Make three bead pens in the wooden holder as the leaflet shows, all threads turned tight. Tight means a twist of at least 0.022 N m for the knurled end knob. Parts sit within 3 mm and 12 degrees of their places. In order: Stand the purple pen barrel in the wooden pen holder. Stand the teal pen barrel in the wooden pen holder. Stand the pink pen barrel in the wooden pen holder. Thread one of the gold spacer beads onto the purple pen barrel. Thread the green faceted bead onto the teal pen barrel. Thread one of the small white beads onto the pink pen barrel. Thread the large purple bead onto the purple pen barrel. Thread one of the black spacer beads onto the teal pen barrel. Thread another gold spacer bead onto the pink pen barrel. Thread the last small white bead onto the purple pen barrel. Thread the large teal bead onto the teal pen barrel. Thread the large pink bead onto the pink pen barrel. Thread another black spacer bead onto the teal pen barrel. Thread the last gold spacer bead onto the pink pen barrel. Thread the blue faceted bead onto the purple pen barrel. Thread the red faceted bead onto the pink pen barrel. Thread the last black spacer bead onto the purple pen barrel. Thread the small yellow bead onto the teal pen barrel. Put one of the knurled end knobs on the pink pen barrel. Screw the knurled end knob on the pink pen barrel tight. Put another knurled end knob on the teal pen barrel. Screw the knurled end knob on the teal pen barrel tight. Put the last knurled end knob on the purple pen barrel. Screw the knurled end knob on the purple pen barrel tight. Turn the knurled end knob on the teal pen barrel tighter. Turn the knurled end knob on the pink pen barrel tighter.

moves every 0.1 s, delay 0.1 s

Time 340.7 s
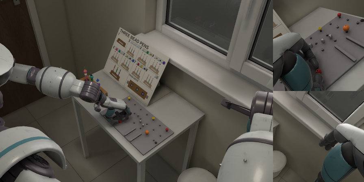C542 R591664379499600499564501577119t521486652i530630654m506630655e523628259 L483774496508599491410504457006t524461633i526423635m509446593e343702515

L501500499510499503500
hold
L500500499502500501500
hold
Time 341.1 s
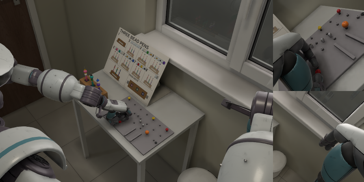C542 R591664379499600499564501577119t521486652i530630654m506630655e523628259 L483774496505600502410506457006t524461633i526423635m509446593e347703515

hold
Lt500498500i500501500
Lt500495500i501505500
hold
Lt500496500i501505500
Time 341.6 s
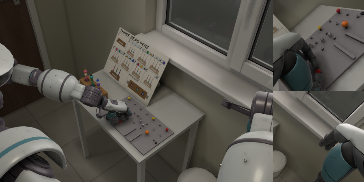C542 R591664379499600499564501577119t521486652i530630654m506630655e523628259 L483774496505600502410505457004t524459633i527424635m509446593e347703515

Lt500502500i499500500
Lt500500499i500502499m500500499
Lt500498498i500503498m500500496
Lt500496498i501504498
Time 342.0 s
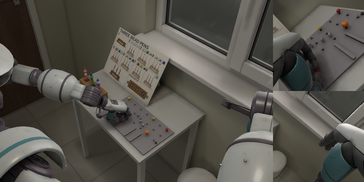C542 R591664379499600499564501577119t521486652i530630654m506630655e523628259 L483774496505600502410505457001t524458633i527427635m509446592e347703515

Lm500500496
Lt500498499i500502499m500500496
Lm500500496
hold
